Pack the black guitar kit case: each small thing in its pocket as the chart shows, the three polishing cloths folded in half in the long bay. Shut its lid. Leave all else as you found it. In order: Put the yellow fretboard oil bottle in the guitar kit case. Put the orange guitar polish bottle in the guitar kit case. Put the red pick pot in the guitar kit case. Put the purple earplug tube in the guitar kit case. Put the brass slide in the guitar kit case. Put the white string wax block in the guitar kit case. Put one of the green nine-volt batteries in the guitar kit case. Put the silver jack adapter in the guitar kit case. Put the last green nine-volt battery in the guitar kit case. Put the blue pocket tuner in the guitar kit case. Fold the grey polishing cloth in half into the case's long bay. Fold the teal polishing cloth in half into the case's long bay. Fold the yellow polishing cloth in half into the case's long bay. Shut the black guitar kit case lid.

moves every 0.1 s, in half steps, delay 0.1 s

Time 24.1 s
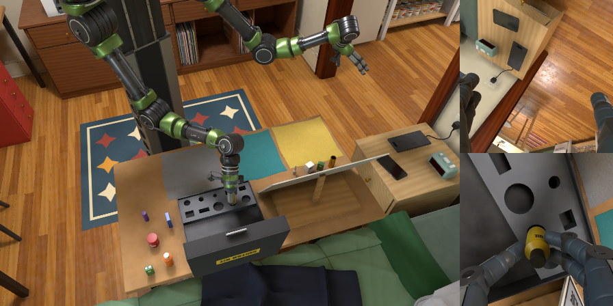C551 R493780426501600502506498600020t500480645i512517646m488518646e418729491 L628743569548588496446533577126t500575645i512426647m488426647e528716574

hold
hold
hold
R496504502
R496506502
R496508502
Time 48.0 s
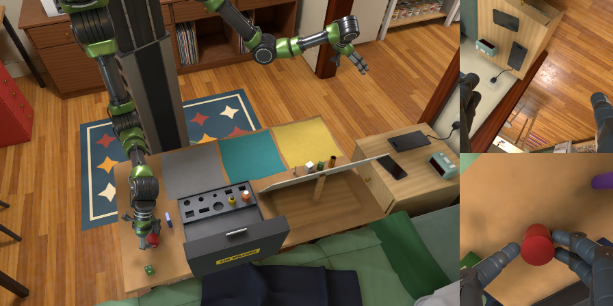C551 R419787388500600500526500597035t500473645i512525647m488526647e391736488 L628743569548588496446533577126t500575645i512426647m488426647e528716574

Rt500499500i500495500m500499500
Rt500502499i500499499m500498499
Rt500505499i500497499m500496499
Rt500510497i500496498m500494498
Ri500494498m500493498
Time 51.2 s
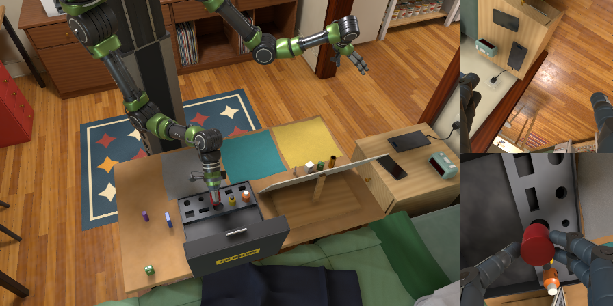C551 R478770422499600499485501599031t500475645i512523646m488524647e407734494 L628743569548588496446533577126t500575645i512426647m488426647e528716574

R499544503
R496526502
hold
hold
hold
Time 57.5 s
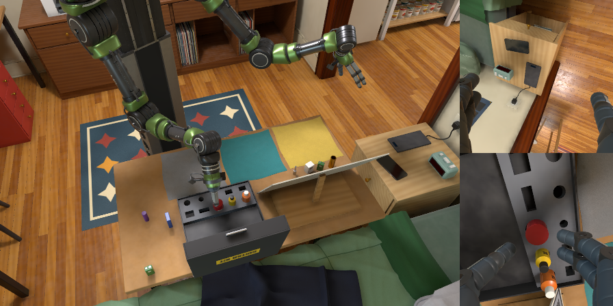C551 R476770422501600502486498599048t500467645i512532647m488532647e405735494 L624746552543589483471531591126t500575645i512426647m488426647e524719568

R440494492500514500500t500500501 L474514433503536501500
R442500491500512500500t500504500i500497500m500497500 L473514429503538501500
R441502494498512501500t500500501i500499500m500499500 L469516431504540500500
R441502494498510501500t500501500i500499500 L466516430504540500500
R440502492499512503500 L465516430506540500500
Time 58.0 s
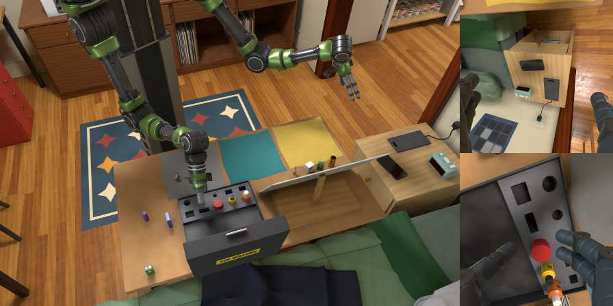C551 R464768420501600501495499600044t500469646i512531647m488530647e399737497 L619750536536590475497528596126t500575645i512426647m488426647e519721564

R440500492501512502500 L462516429507540501500
R439502493500512500500t500501500m500499500 L459516428507542501500
R439502493500512500500i500499500 L458516431507542501500
R439502493500512500500 L456516431506544500500
R440502492500510500500 L455516434506544500500
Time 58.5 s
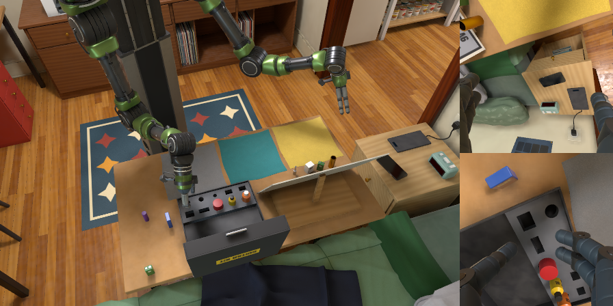C551 R451768419501600501504499600043t500469646i512530647m488530647e393738500 L611753521527592470526523594126t500575645i512426647m488426647e514723560

R441502494498510501500t500501500m500499500 L454518437508542499500
R441502494498510501500i500499500 L452516437508542499500
R441502494498512501500 L451516440508542499500
R440500492500512500500i500498500 L450514443508542499500
R439502493501512502500i500499500 L452516446508540499500
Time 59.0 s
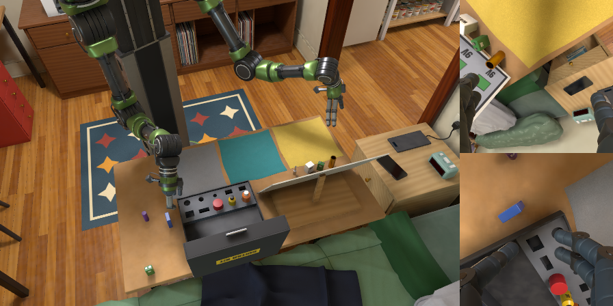C551 R440768417501600500511499599042t500470646i512529647m488529647e390739503 L602757508518593469552518583126t500575645i512426647m488426647e510725557

R439502493501512502500t500501500i500499500m500499500 L453514448509540496500
R441502494498512501500 L454514452509538496500
R441502494498512501500t500504499i500497499m500496499 L453514455509538496500
R441500494498510501500t500501500i500499500m500499500 L455514458507536497500
R443500493500510500500t500504499i500497499m500497499 L456512462507534497500
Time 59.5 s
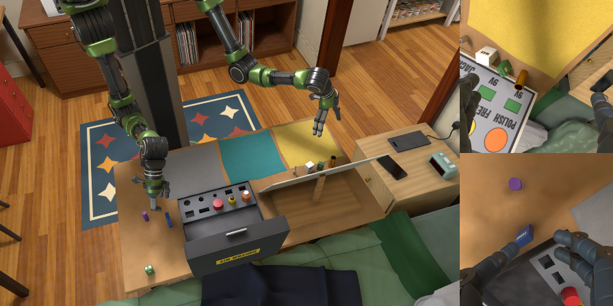C551 R426768415501600500521500598038t500472645i512527646m488527646e385739506 L591760495510595472577510563126t500575645i512426647m488426647e503727554

R443502493500510500500t500500501i500501500m500500501 L459510463507532497500
R443504493500512500500i500499500 L460510467509530496500
R441506494498512501500t500499500 L461510469507530497500
R446516494498512501500 L462510472507528497500
R453526496 L466508475507526495500
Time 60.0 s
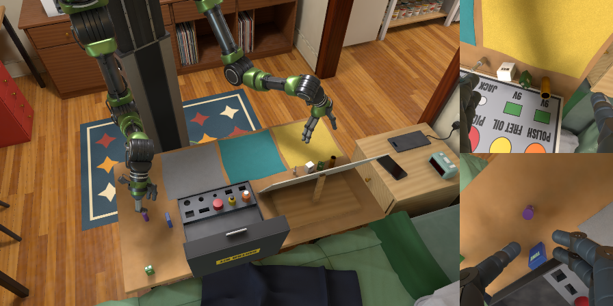C551 R415769414501600500528500596037t500473646i512526646m488527647e384740508 L583762488507597475589505545126t500575645i512426647m488426647e500728553

R469536498501506502500m500500499 L470506480505522496500
R483538501 L473506483505520496500
R494532500 L476506484504518498500
R498524501 L479506487504514498500
R499514503
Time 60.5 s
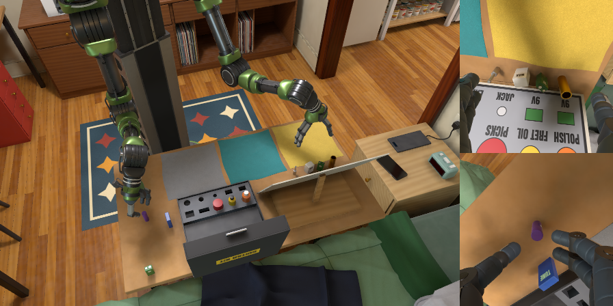C551 R409776413500600500533500595036t500473645i512526646m488526646e382740510 L576764483505598479596501529126t500575645i512426647m488426647e496729553

L493502499502504499500
hold
hold
hold
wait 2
R501500502 L497502503
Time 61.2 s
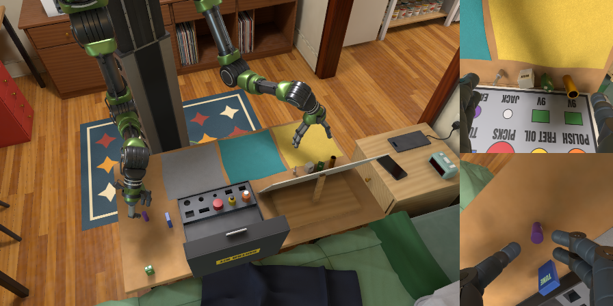C551 R409777413500600500532500595036t500473645i512526646m488526646e382740511 L575764482505598480597500526126t500575645i512426647m488426647e496729553

hold
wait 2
R498508501i500501500
R496514502t500503500i500498500m500497500
R496526502t500502500
R496534502t500502500i500499500m500498500
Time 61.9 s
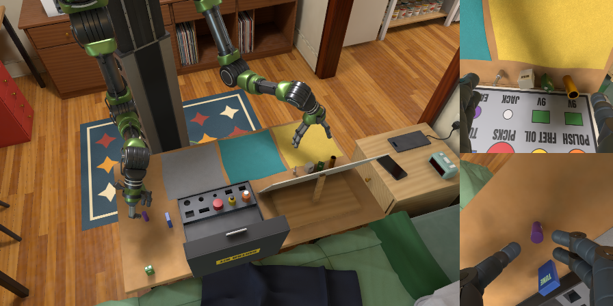C551 R409778413500600500532500595034t500474645i512526646m488525646e382740511 L575764482505598480597500526126t500575645i512426647m488426647e496730553

R496536502499500498500t500502500i500498500m500498500
R496532502i500499500
R499524503t500505499i500497500m500496500
R499518503t500501500i500500501m500499500
Rt500503500i500498500m500497500
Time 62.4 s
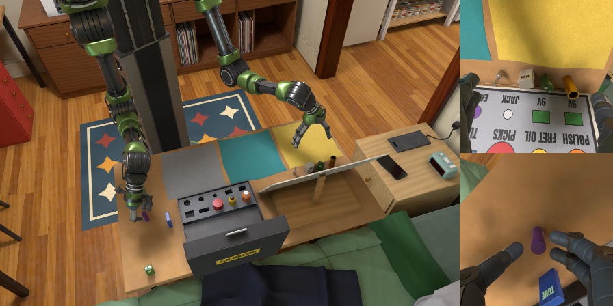C551 R409784413500600500532500595029t500477645i512523646m488523646e382740512 L575764482505598480597500526126t500575645i512426647m488426647e496730553

R498506501t500498501i500500501m500501501
R498502501i500499500m500501500
hold
hold
Rt500504500i500496500m500496500
Rt500505500i500495500
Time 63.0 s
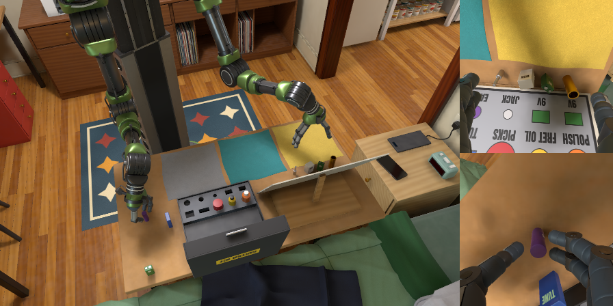C551 R409785413500600500532500595028t500477646i512522647m488522646e382740512 L575764482505598480597500526126t500575645i512426647m488426647e496730553

Rt500505500i500495500m500496500
Rt500505500i500495500m500495500
Rt500505500i500495500m500495500
Rt500505500i500495500
Rt500505500i500495500m500495500
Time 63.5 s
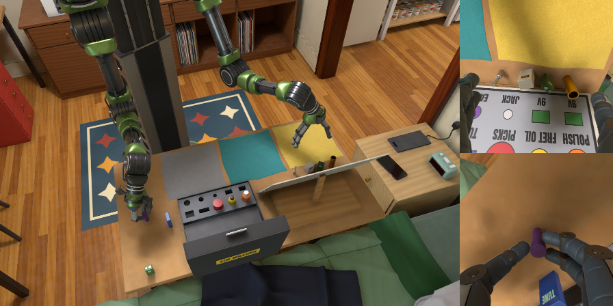C551 R409785413500600500532500595013t500485646i512514647m488515647e382740512 L575764482505598480597500526126t500575645i512426647m488426647e496730553

Rt500505500i500495500m500495500
Rt500502499i500499499m500499499
Rt500505497i500497498m500497498
Rt500508496i500495497m500495497
Ri500494498
Rm500494498
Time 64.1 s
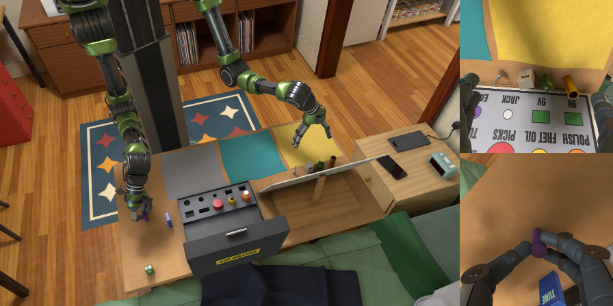C551 R409785413500600500532500595009t500487645i512513646m488514646e382740512 L575764482505598480597500526126t500575645i512426647m488426647e496730553

Rt500506498
hold
hold
R499486503
R499470503
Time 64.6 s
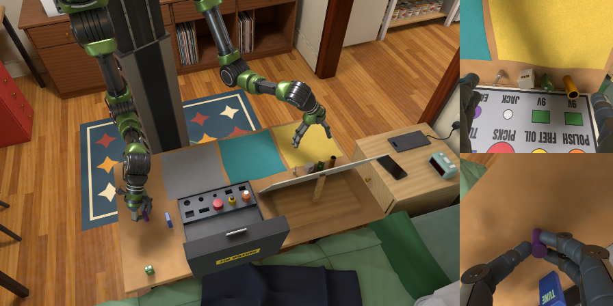C551 R409785413500600500532500595009t500487645i512512646m488514646e382740512 L575764482505598480597500526126t500575645i512426647m488426647e496730553

R499446503
R501432502
R511422506500498500500
R526424511500496500500
R550444521500490500500
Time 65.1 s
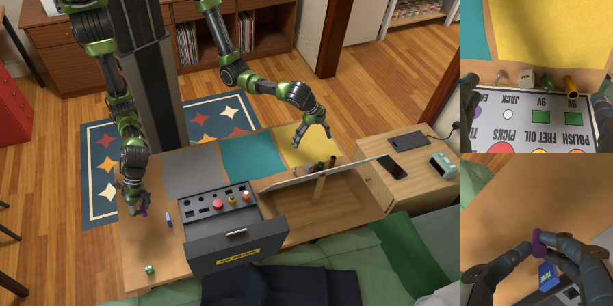C551 R410772413501600499532500595009t500487645i512512646m488514646e383740509 L575764482505598480597500526126t500575645i512426647m488426647e496730553

R570470527500484500500
R583492533502482499500
R588500535502480499500
R590502534500482500500
R590502534500480500500
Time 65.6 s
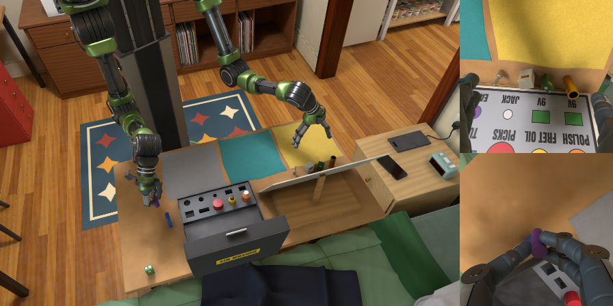C551 R426767419500600500521500598009t500487645i512512646m488514646e385740508 L575764482505598480597500526126t500575645i512426647m488426647e496730553

R590504534500482500500
R588504535502480499500
R588504535500482500500
R589502532500480500500
R590506534500480500500
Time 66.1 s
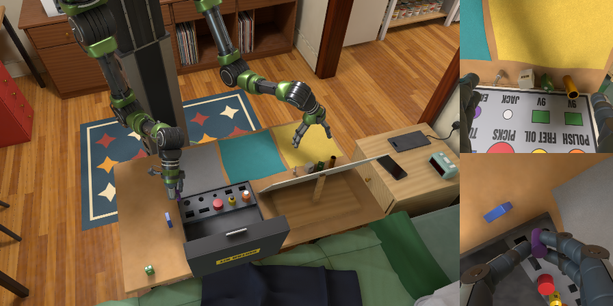C551 R444767425500600500508500600009t500487645i512512646m488514646e389739506 L575764482505598480597500526126t500575645i512426647m488426647e496730553

R586510534501480497500
R565526527501486497500
R543540519 L497500503
R521542509500496500500
R506536504
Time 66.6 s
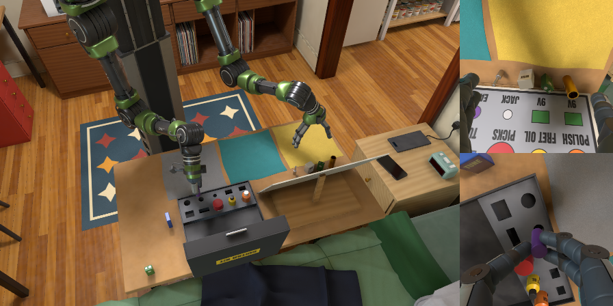C551 R461772431500600500496500600009t500487645i512512646m488514646e394738504 L575764482505598480597501526126t500575645i512426647m488426647e496730553

R501522502
R499512503499500498500
hold
hold
R496500502
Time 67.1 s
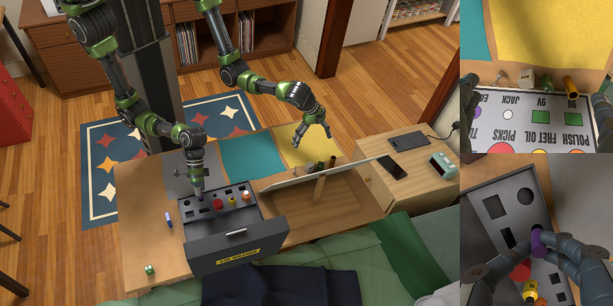C551 R462776431500600500495500600009t500487645i512512646m488514646e393739504 L575764482505598480597501526126t500575645i512426647m488426647e496730553

hold
R496502502
R498506501502500499500
R498510501503500501500
R497512499504500500500
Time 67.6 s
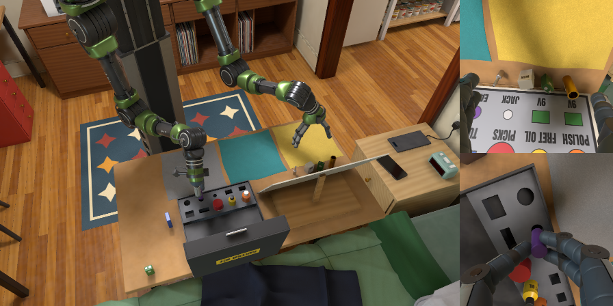C551 R462776431500600501495499600009t500487645i512512646m488514646e393739504 L575764482505598480597501526126t500575645i512426647m488426647e496730553

R497512499
R497512499504500500500
R498510501
hold
hold
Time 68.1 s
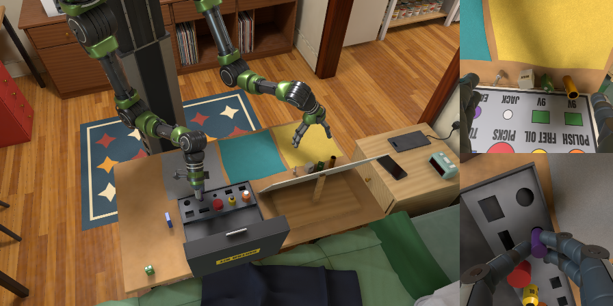C551 R462779430499600503495497600009t500487645i512512646m488514646e394738503 L575764482505598480597501526126t500575645i512426647m488426647e496730553

hold
R499502503
R499504503
hold
R496506502
R496508502
R496510502
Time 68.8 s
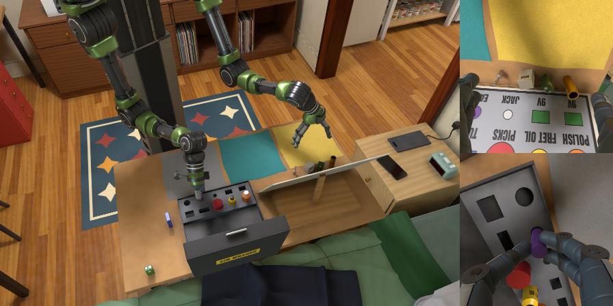C551 R462779430499600503495497600009t500487645i512512646m488514646e394738503 L575764482505598480597501526126t500575645i512426647m488426647e496730553

R499512503
R499514503
R499516503
R498516501
R498514501
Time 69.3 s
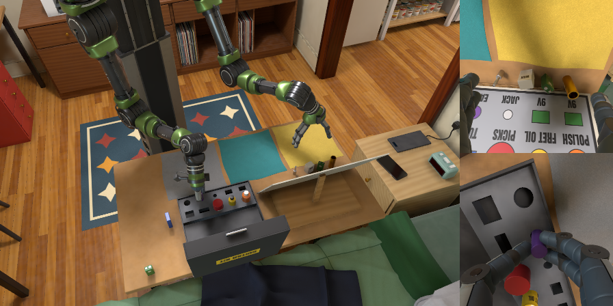C551 R462782431499600503495497600009t500487645i512512646m488514646e394738504 L575764482505598480597501526126t500575645i512426647m488426647e496730553

R498512501
hold
R499506503
hold
hold
